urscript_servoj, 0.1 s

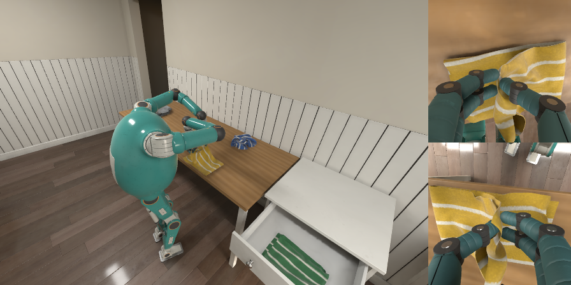R joints 92 17 -80 107 84 -95 -4, 288 48 910, 6 -18 -98, -38 91 -18, 0, tips 0 -8 143, 12 9 145, -12 8 145. L joints 94 54 -91 111 -90 62 -6, 419 88 914, 6 -17 -98, 14 -97 18, 0, tips 0 8 144, 12 -9 146, -12 -9 146. Torso joints 488. Base. Camera -142 -965 1666, 44 73 -52, 87 -50 5
servoj([1.6143, 0.2911, -1.3969, 1.8719, 1.4658, -1.6611, -0.0660]) # right
rq_move(255) # right
set_thumb([0.000, -0.008, 0.143]) # right
set_index([0.012, 0.009, 0.145]) # right
set_middle([-0.012, 0.008, 0.145]) # right
servoj([1.6348, 0.9468, -1.5845, 1.9400, -1.5655, 1.0736, -0.1048]) # left
rq_move(255) # left
set_thumb([0.000, 0.008, 0.144]) # left
set_index([0.012, -0.009, 0.146]) # left
set_middle([-0.012, -0.009, 0.146]) # left
set_torso([0.488])
set_base([0.000, 0.000, 0.0000])

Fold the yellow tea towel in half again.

servoj([1.6186, 0.1963, -1.4469, 1.7765, 1.4489, -1.6747, -0.1154]) # right
set_thumb([0.000, -0.001, 0.140]) # right
set_index([0.012, 0.002, 0.142]) # right
set_middle([-0.012, 0.002, 0.143]) # right
servoj([1.5630, 1.0082, -1.5894, 1.9765, -1.6164, 0.9865, -0.1870]) # left
set_thumb([0.000, -0.001, 0.140]) # left
set_index([0.012, -0.001, 0.143]) # left
set_middle([-0.012, -0.001, 0.143]) # left
